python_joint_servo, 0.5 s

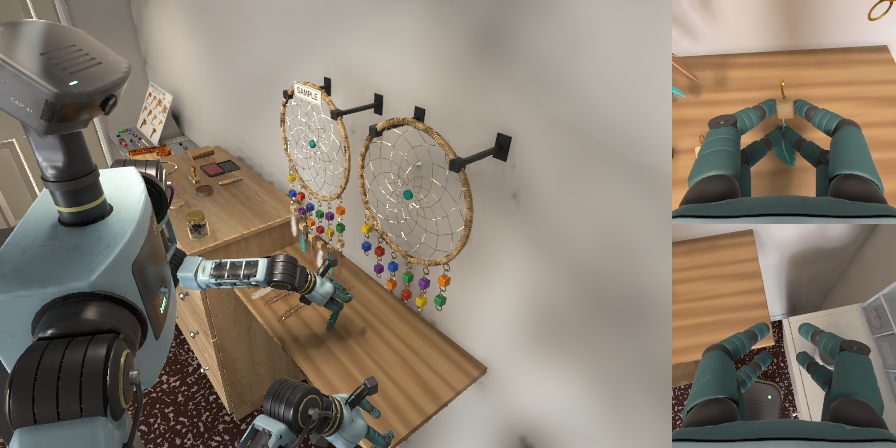R joints -6 40 -26 133 10 -70 125, 436 -175 163, 63 12 -77, 19 -98 0, 29, tips 19 -22 131, 19 23 131, -19 22 131, -19 -22 131. L joints -9 17 -21 116 -17 -67 136, 484 215 117, 69 17 -70, 27 -96 3, 12, tips 19 15 130, 19 -13 130, -19 -8 128, -19 6 128. Torso joints 866. Base. Camera 269 -566 874, 21 82 -54, 97 -25 -1
right.servo_j([-0.113, 0.700, -0.460, 2.315, 0.176, -1.223, 2.184])
right.gripper.move(0.029)
right.move_thumb(0.019, -0.022, 0.131)
right.move_index(0.019, 0.023, 0.131)
right.move_middle(-0.019, 0.022, 0.131)
right.move_ring(-0.019, -0.022, 0.131)
left.servo_j([-0.153, 0.301, -0.367, 2.032, -0.303, -1.165, 2.381])
left.gripper.move(0.012)
left.move_thumb(0.019, 0.015, 0.130)
left.move_index(0.019, -0.013, 0.130)
left.move_middle(-0.019, -0.008, 0.128)
left.move_ring(-0.019, 0.006, 0.128)
torso.move(0.866)
base.move(0.000, 0.000, 0.000)

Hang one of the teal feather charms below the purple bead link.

right.servo_j([-0.114, 0.700, -0.460, 2.316, 0.176, -1.222, 2.185])
left.servo_j([-0.133, 0.259, -0.440, 1.921, -0.700, -0.885, 2.573])
left.gripper.move(0.000)
left.move_thumb(0.019, 0.002, 0.125)
left.move_index(0.019, 0.010, 0.118)
left.move_middle(-0.019, 0.003, 0.122)
left.move_ring(-0.019, -0.006, 0.122)
